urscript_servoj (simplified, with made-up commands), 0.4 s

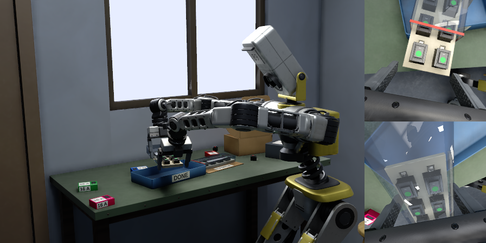R joints 94 58 -87 89 -75 88 121, 479 -283 127, 0 26 -97, -100 0 0, 89. L joints 103 4 -106 72 -58 55 149, 481 -123 122, 0 -48 -88, -100 -1 0, 99. Torso joints 334. Base. Camera 910 1453 557, -28 -95 -16, -96 29 -3
right: servoj([1.6346, 1.0163, -1.5239, 1.5482, -1.3146, 1.5432, 2.1117])
right: rq_move(48)
left: servoj([1.8022, 0.0744, -1.8546, 1.2649, -1.0181, 0.9526, 2.6091])
left: rq_move(25)
set_torso([0.334])
set_base([0.000, 0.000, 0.0000])

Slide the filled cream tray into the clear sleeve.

right: servoj([1.6358, 1.0171, -1.5228, 1.5482, -1.3132, 1.5440, 2.1114])
right: rq_move(54)
left: servoj([1.8070, 0.1487, -1.8662, 1.3370, -1.0257, 0.9457, 2.5988])
set_base([0.000, 0.000, -0.0001])
